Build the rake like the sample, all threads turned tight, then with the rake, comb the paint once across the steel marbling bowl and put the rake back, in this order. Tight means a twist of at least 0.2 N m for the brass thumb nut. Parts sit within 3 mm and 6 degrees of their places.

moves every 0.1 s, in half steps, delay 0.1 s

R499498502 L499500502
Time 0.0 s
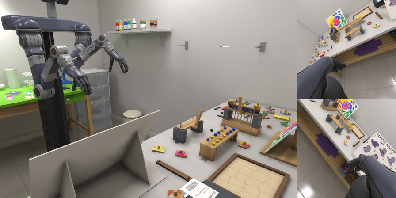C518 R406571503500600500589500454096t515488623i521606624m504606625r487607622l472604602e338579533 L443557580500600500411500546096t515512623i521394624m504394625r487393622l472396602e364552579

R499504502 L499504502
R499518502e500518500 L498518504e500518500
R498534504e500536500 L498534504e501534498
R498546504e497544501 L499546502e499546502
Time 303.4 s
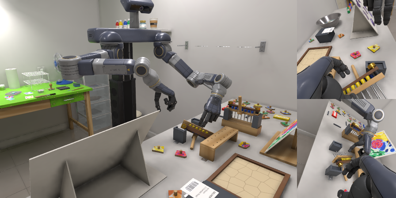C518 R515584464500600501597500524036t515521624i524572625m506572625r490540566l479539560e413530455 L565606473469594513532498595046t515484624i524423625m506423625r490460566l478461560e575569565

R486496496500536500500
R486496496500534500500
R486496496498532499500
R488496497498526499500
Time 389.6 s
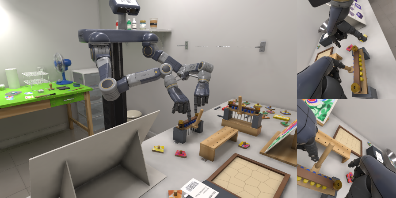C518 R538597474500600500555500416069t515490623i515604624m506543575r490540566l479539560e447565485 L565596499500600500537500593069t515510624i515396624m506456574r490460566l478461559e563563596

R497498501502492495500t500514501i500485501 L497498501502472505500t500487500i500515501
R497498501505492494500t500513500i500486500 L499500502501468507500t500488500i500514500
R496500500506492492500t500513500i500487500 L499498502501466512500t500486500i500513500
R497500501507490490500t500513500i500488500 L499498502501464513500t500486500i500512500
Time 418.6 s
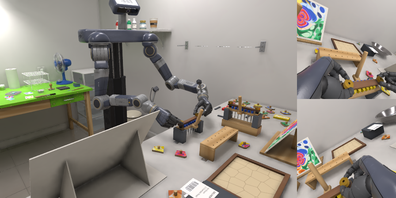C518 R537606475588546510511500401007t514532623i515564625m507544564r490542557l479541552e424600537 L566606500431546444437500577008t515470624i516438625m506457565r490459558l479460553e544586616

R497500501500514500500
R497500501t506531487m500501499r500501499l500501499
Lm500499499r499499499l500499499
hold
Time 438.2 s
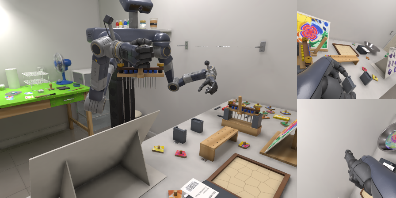C518 R506513414600496508509526404000t554600578i523544557m505544558r488541547l471542557e430578466 L580581534425548454448500585025t515481624i515426625m507456574r490460566l479461559e543589618

Rl500500499 B493469517
B492465520
B491461523
B491456525
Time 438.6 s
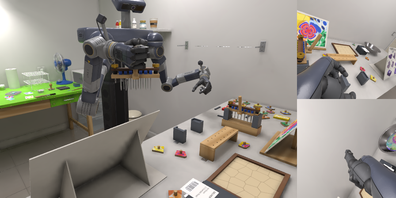C518 R502514408599496515516526405000t554600578i523544557m505544558r488541546l471542556e424578456 L567581532428548449442500582025t515481624i515426625m507456574r490460566l479461559e527589615

Rr500501500 B490452526
B489449529
B488446531
B488442533
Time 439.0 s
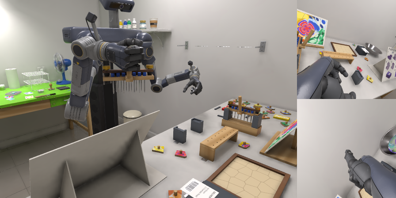C518 R497514400597496522523526406000t554600578i523544557m505544558r488541546l471542556e415578440 L554581529432548444436500577025t515481624i515426625m507456574r490460566l479461559e504589607

B488439534
B487436536
B487434537
B486433538
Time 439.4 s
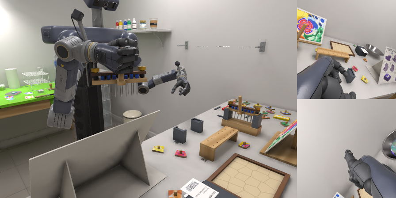C518 R492514387594496534534526410000t554600578i523544557m505544558r488541546l471542556e406578419 L532581522440548436427500569025t515481624i515426625m507456574r490460566l479461559e477589595

B486431539
B486429540
B486428540
B486428541
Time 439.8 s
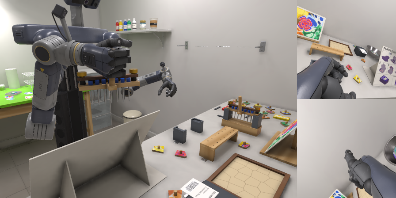C518 R488513373589496545545526414000t554600578i523544557m505544558r488541546l471542556e399578395 L511581512448548429420500559025t515481624i515426625m507456574r490460566l479461559e448589578

B486428541
B486428541
B485429540
B485429540
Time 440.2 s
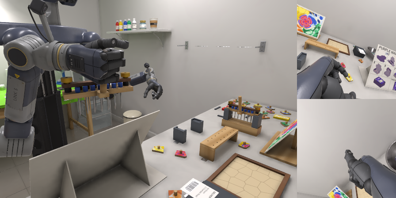C518 R486514361584496555554526420000t554600578i523544557m505544558r488541546l471542556e395578369 L494581501456548424413500550025t515481624i515426625m507456574r490460566l479461559e421589557

B486430539
B487432539
B487434538
B487436536
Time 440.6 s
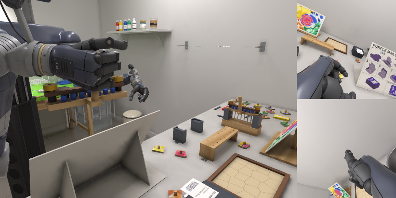C518 R485514347577496564563526427000t554600578i523544557m505544558r488541546l471542556e394578345 L477581487466548419408500539025t515481624i515426625m507456574r490460566l479461559e397589535

B487438535
B487441533
R497496503 B488444532
B489447530
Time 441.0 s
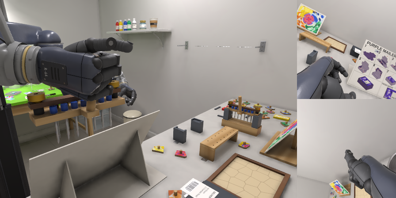C518 R486514334569496572570526434000t554600578i523544557m505544558r488541546l471542556e395578323 L463581474474548416404500530025t515481624i515426625m507456574r490460566l479461559e379589512

B490451528
B491455525
B491459523
B492463521
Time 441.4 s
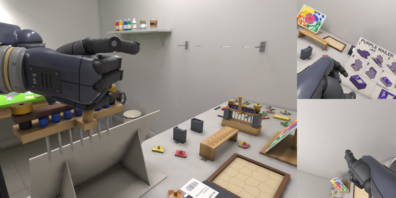C518 R488514325563496577575526440000t554600578i523544557m505544558r488541546l471542556e398578307 L453581461481548414402500522025t515481624i515426625m507456574r490460566l479461559e367589494

B493468519
B494472516
B494477513
B496482510
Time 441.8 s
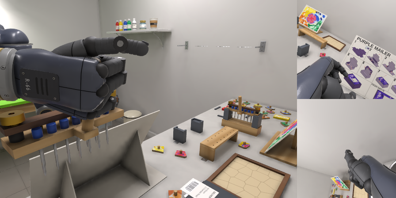C518 R489514319559496581579526444000t554600578i523544557m505544558r488541546l471542556e400578297 L447581453486548413401500516025t515481624i515426625m507456574r490460566l479461559e360589482

B497487507
B498491505
hold
hold
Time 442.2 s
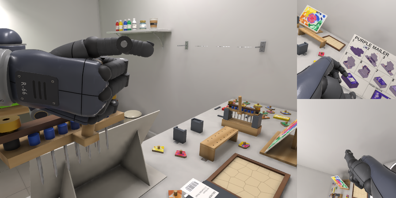C518 R490514316557496582580526446000t554600578i523544557m505544558r488541546l471542556e401578294 L445581450488548413401500514025t515481624i515426625m507456574r490460566l479461559e358589478

hold
hold
hold
hold
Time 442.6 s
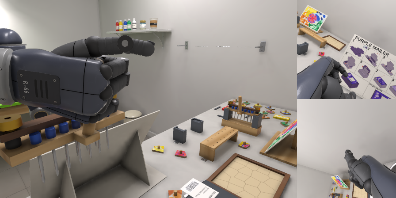C518 R490513317557496582580526446000t554600578i523544557m505544558r488541546l471542556e401578294 L445581451488548413401500514025t515481624i515426625m507456574r490460566l479461559e358589479

R510514493499502502500
R524532487498504499500
R539550478498506499500
R550562472496508498500
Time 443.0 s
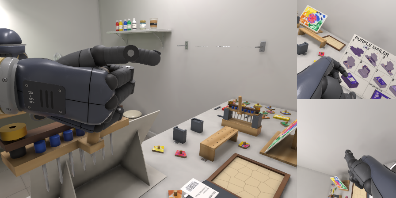C518 R495520314559496580578525443000t554600578i523544557m505544558r488541546l471542556e400581297 L445581451488548413401500514025t515481624i515426625m507456574r490460566l479461559e358589479

R556570468496510498500
R558574465496512498500
R558574465497512497500
R557574466497510497500e498508514
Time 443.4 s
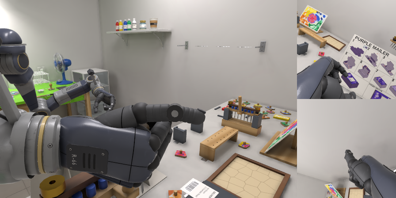C518 R509536306565496576575522437000t554600578i523544557m505544558r488541546l471542556e399585302 L445581450488548413401500514025t515481624i515426625m507456574r490460566l479461559e358589479

R557574466496510498500e503504508
R558574465496512498500e508500506
R557570466498512499500
R551566470498510499500
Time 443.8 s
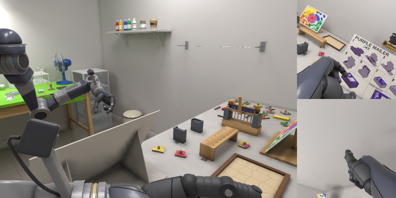C518 R520551300570496572571519432000t554600578i523544557m505544558r488541546l471542556e400585304 L445581450488548413401500514025t515481624i515426625m507456574r490460566l479461559e358589479

R540556474498508499500
R531546481498506499500
R524538485
R521532488
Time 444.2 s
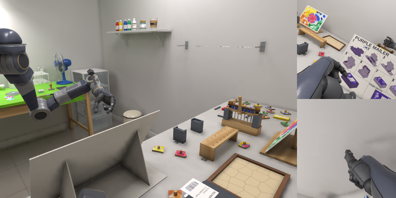C518 R529564295573496568568517428000t554600578i523544557m505544558r488541546l471542556e404584305 L445581450488548413401500514025t515481624i515426625m507456574r490460566l479461559e358589479

R512518492500502500500
hold
hold
hold
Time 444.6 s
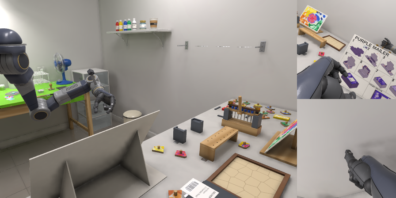C518 R532568293574495568567516428000t554600578i523544557m505544558r488541546l471542556e405584306 L445581450488548413401500514025t515481624i515426625m507456574r490460566l479461559e358589479

hold
hold
R498518499
R498538499
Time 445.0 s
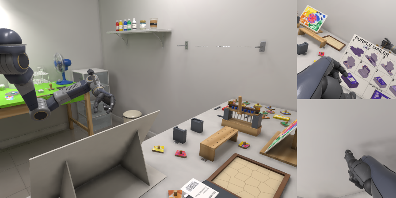C518 R532570293574496568567516428000t554600578i523544557m505544558r488541546l471542556e405584306 L445581450488548413401500514025t515481624i515426625m507456574r490460566l479461559e358589479

R500550500
R500552500
R499552497499502502500
R498548499
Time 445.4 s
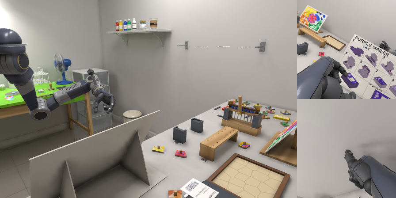C518 R532581293574496567567516428000t554600578i523544557m505544558r488541546l471542556e405585310 L445581450488548413401500514025t515481624i515426625m507456574r490460566l479461559e358589479

R500540500501500503500
R500532500503500503500
R499524497
R497520503503500503500
